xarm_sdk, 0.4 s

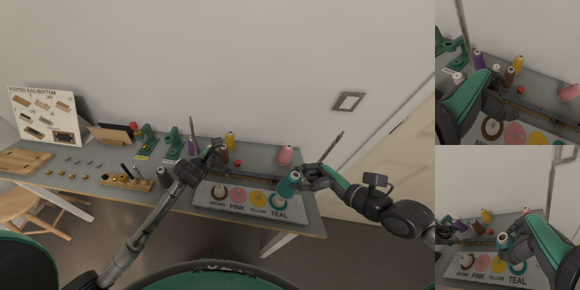R 360 -223 193, 24 75 -62, 96 -29 2, 26, tips 14 17 124, 14 72 125, 6 45 62, -10 43 56, -22 41 51. L 441 4 150, 27 -66 -70, -87 -47 11, 45, tips 15 -6 124, 16 -88 125, 6 -44 74, -10 -40 66, -22 -40 59. Base. Head 4 44. Camera 88 6 596, 71 5 -71, 7 -100 0
right.set_servo_cartesian([360.0, -222.9, 192.7, 178.3, -51.6, 74.5])
right.set_gripper_position(232)
right.move_thumb(14.4, 17.3, 124.4)
right.move_index(14.5, 71.9, 125.4)
right.move_middle(6.2, 45.2, 62.3)
right.move_ring(-9.9, 42.9, 55.8)
right.move_little(-21.8, 41.5, 51.2)
left.set_servo_cartesian([441.5, 3.7, 150.1, 171.1, -45.0, -55.3])
left.set_gripper_position(399)
left.move_thumb(15.4, -5.9, 124.3)
left.move_index(15.6, -87.9, 125.5)
left.move_middle(6.4, -44.0, 73.9)
left.move_ring(-9.9, -40.0, 65.6)
left.move_little(-21.9, -40.0, 58.8)
base.move(0.0, 0.0, 0.0)
head.move(4.0, 44.0)

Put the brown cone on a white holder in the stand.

right.set_servo_cartesian([359.6, -223.6, 191.6, 178.7, -51.5, 74.5])
right.set_gripper_position(99)
right.move_thumb(15.9, 35.5, 121.3)
right.move_index(16.9, 54.1, 121.3)
right.move_middle(6.2, 45.2, 62.2)
right.move_ring(-10.1, 43.2, 55.6)
right.move_little(-21.1, 40.6, 51.8)
left.set_servo_cartesian([493.7, 14.4, 146.8, 176.3, -47.1, -41.9])
left.set_gripper_position(397)
left.move_thumb(15.3, -6.0, 124.4)
left.move_index(15.6, -88.1, 125.5)
left.move_middle(6.4, -44.0, 74.0)
left.move_ring(-9.9, -40.1, 65.7)
left.move_little(-20.9, -38.9, 59.7)
base.move(-0.2, -0.2, 0.0)
